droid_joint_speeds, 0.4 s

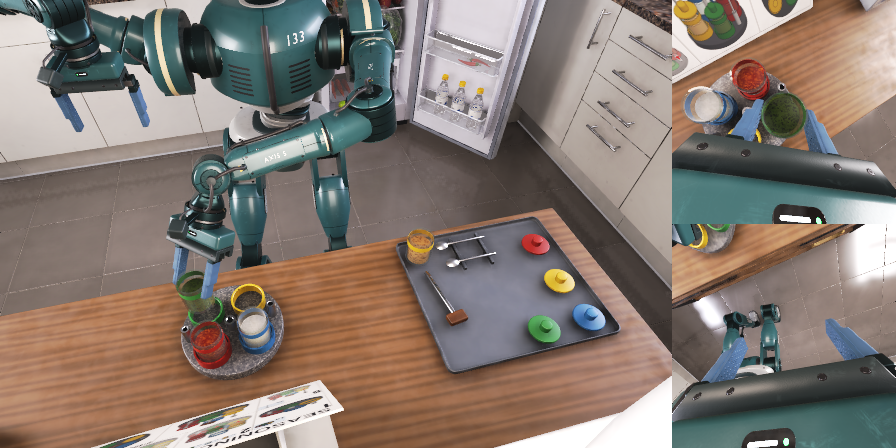R joints -4 120 34 123 -49 95 -135, 298 -292 330, 0 0 -100, 0 -100 0, 110. L joints 92 -5 -98 72 70 -59 50, 540 -165 133, 45 -31 -84, -57 -82 0, 56. Torso joints 360. Base. Camera 1024 58 785, -68 6 -73, 10 99 -2

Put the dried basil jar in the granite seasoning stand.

[0.00, 0.00, 0.00, 0.00, 0.00, 0.00, 0.00, 0.00, -0.15, -0.02, -0.09, -0.03, -0.15, 0.10, 0.09, 0.58, 0.001, 0.000, 0.000, 0.000]
